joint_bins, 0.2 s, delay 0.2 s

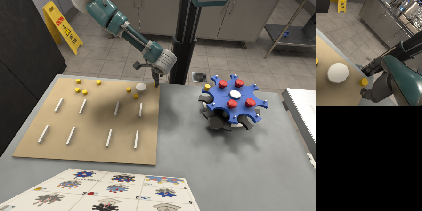R joints 80 64 -122 118 98 -77 -127, 253 -250 48, 1 0 -100, -100 6 -1, 44, tips 15 17 125, 24 76 125, 7 76 125, -10 40 66, -21 39 60. Torso joints 824. Base. Camera 808 -357 611, -58 13 -81, 17 98 4

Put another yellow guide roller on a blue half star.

123 125 128 124 126 132 127 90 128 130 128 128 126 129 128 126 128 128 128 128 128 128 128 128 128 128 128
